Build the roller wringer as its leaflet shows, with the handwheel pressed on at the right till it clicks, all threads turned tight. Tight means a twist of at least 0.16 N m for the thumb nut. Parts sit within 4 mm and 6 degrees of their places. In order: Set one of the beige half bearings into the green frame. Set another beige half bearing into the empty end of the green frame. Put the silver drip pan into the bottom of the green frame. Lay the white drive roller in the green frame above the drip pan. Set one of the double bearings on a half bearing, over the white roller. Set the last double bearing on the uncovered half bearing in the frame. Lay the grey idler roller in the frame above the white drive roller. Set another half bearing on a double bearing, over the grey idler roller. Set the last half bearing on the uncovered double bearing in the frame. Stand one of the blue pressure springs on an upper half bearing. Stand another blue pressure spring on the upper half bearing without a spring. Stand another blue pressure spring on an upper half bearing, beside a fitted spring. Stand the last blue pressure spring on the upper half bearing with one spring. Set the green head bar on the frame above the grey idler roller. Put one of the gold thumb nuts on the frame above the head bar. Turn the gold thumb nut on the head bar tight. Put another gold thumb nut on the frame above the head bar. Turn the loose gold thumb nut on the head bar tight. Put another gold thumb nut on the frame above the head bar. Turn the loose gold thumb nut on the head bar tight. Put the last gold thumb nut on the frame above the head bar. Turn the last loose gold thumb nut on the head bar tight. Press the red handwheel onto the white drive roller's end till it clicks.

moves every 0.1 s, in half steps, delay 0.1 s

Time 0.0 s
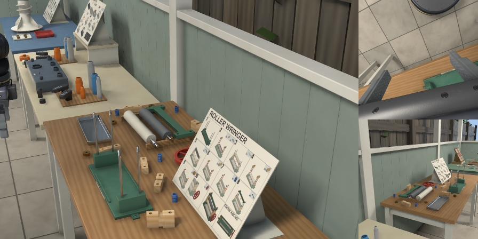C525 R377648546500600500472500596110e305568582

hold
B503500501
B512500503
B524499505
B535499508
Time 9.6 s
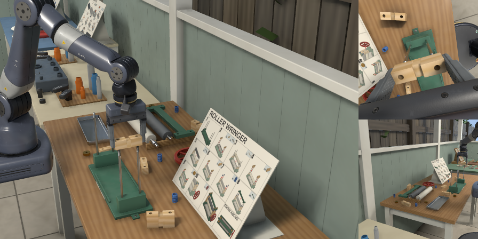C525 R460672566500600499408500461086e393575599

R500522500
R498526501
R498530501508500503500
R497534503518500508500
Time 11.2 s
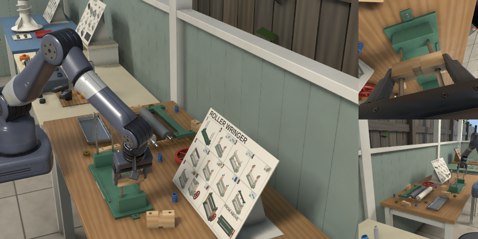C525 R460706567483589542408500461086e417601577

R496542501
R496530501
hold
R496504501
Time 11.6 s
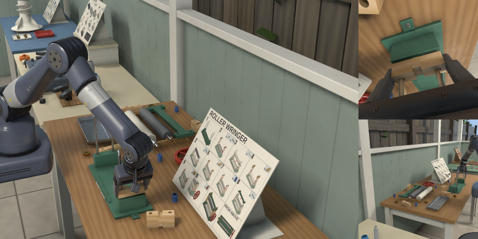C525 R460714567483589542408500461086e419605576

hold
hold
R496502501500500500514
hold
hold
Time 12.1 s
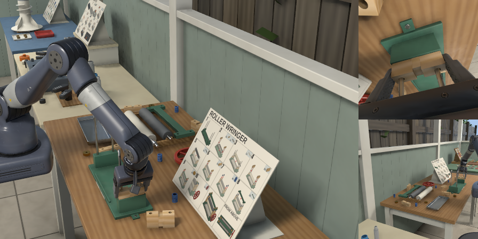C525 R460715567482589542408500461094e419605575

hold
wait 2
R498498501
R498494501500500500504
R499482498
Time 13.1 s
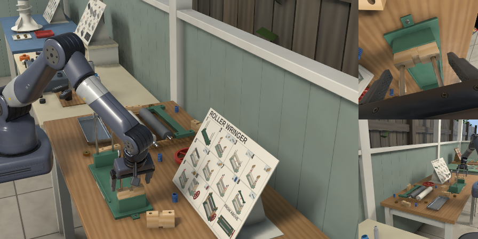C525 R461702565482589542408500461104e415600577

R499400535
R496402555500502500500
R495406569
R491414581501502502500
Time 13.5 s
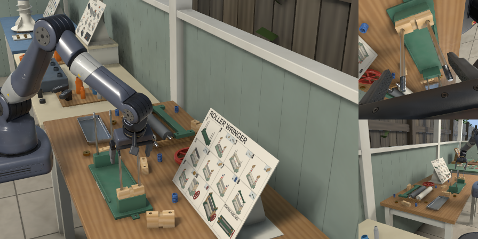C525 R460681576483589541407500463104e407587588

R490424590503504501500
R492440600502504499500
R490454607500504500500
R490466613
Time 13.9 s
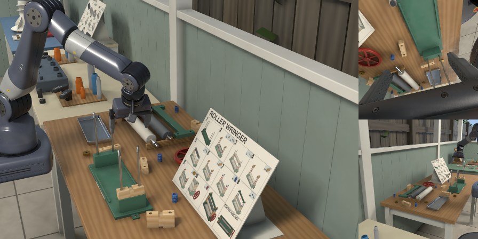C525 R458667598484589542406500465104e398577600

R489478616502502499500
R489488616502504499500
R488494618
R488498618501504502500
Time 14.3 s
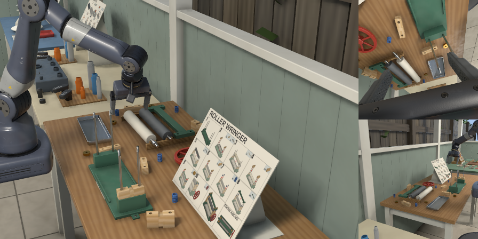C525 R456664624485589542406500467104e392573611

R488498618
R490502618502504499500
R490506618
R490510618502502499500
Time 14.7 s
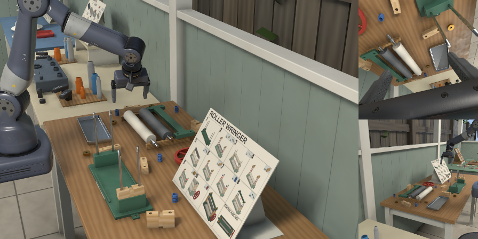C525 R453665650486589543405500470104e389572619

R490516618502504499500
R489522616
R489526614500504500500
R489532616
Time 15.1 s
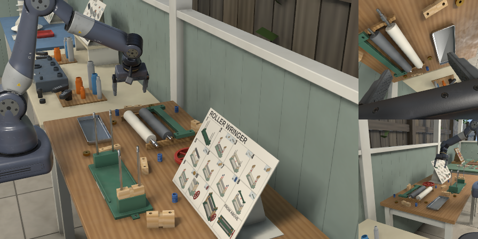C525 R451669675487589543404499472104e391573628

R490536611502504499500
R491542609
R491546609502504499500
R493548608
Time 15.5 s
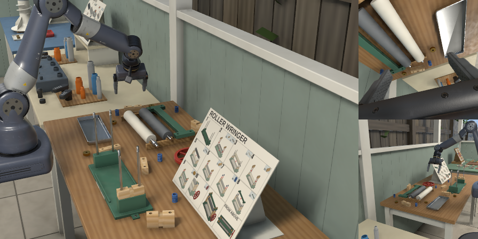C525 R449678700488589544403499474104e396578640

R491550609
R491550609501504497500
R492548606
R490550607502504499500
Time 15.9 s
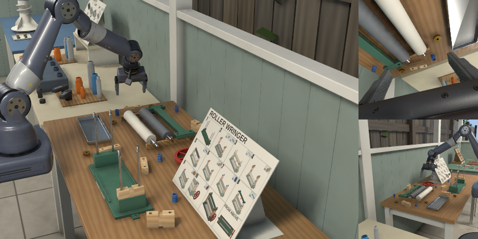C525 R447689724489589544403500476104e401587655

R492550606
R491550609500502500500
R492550606502504499500
R490550607502504499500
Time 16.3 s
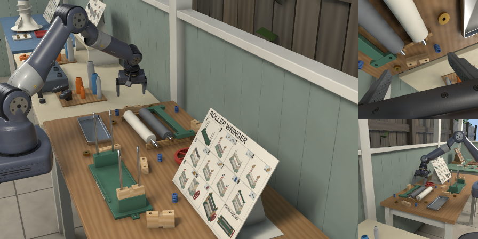C525 R445699748490589544402499479104e404600670

R491548604502504499500
R492544595
R495540581501502497500
R497528559
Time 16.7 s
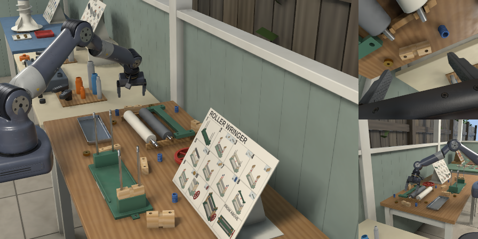C525 R443709769491589544402500480104e404617683

R497516536502502499500
R499508515
hold
hold
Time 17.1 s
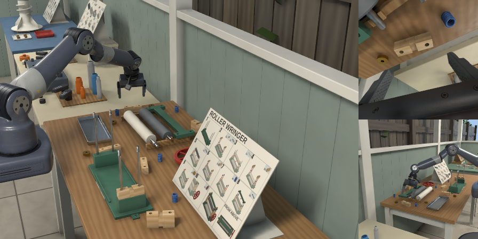C525 R442711774491589544402500481104e404622686

hold
hold
hold
R501498497
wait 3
R500510500
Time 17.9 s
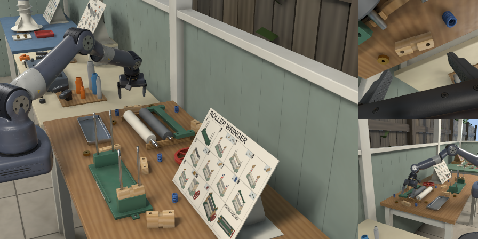C525 R443711774492589545402500481104e404622686

R501524502
R500542504500502500500
R498554507
R498556507
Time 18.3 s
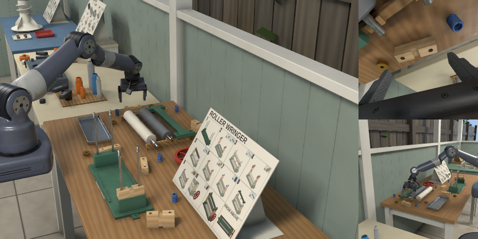C525 R443721776492589544402500482104e405629688

R498546505
R499534503
R498526501
R498512501
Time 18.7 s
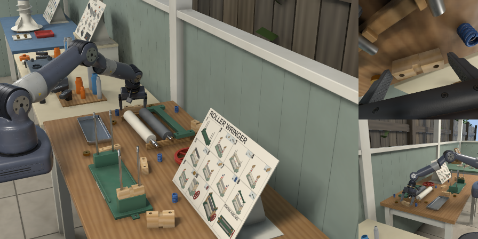C525 R443729777492589544402500482104e406636690

hold
hold
hold
R499498498500500500460
R499498498500500500460
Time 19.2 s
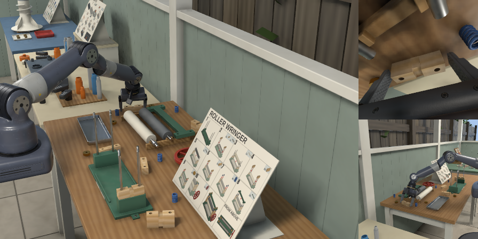C525 R443730777492589545402500482100e406637690

R499498496500500500460
R499498496500500500460
R499498498500500500490
R499498498500500500490
R499488498500500500490
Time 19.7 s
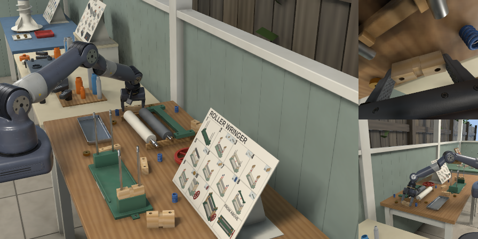C525 R443730777492589544402500482085e406637690

R499472496
R499450487
R499428475502498499500
R495416455
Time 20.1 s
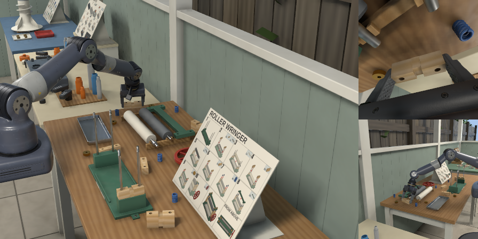C525 R443720775492589545402500482085e405628688

R492412430500496500500
R493414415498494501500
R493418410498494501500
R492420407498494501500
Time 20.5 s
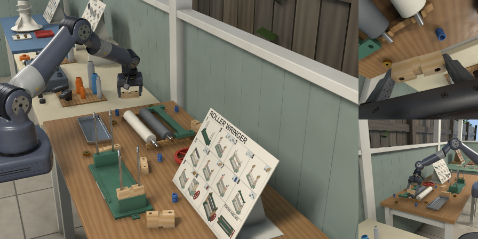C525 R441702758491589545402500479085e403605676

R490424403498494501500
R491430400500494500500
R490438397501494502500
R489446390499494503500
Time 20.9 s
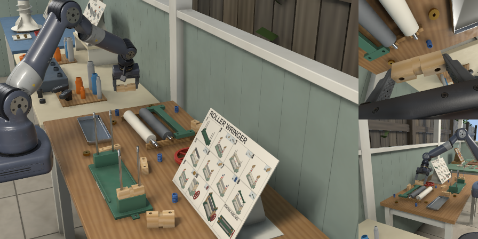C525 R439687737489589544403500474085e398588660

R490452386498494501500
R487460385
R488468382498494501500
R488474380498494501500
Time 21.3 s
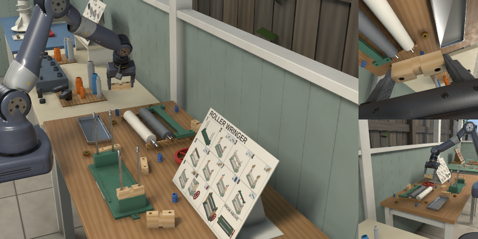C525 R436678712487589544404500471085e391577644

R490478380500494500500
R490478380500494500500
R490480380498494501500
R488480380498494501500
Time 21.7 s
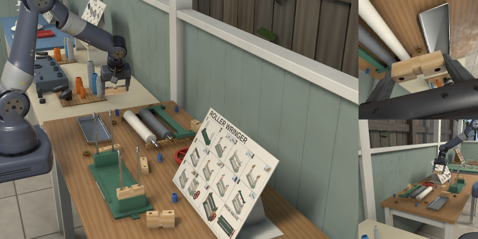C525 R434674686485589543406500467085e383571630

R488480380498494501500
R490482380498494501500
R489482378
R490482386498496501500
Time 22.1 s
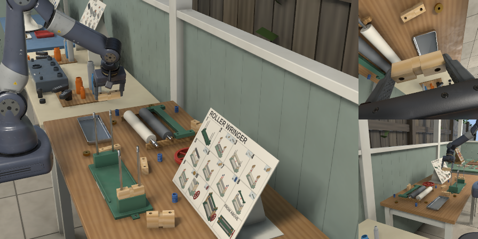C525 R431670660484589543407500464085e375568621

R490484397498494501500
R494488419
R497492443498496501500
R498496468
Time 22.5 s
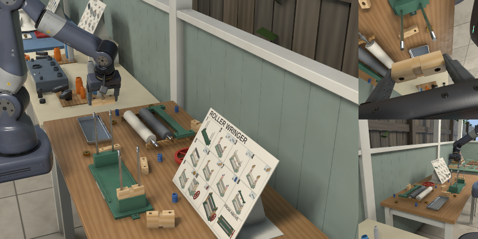C525 R429667642482589542408500461085e371567617

R499498487
hold
hold
hold
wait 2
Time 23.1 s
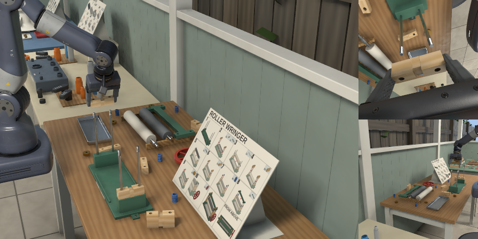C525 R429667641482589541408500460085e371567617

R500500500
hold
R500500500
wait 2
R500510494
R498522490499502498500
R499524492
R499520496
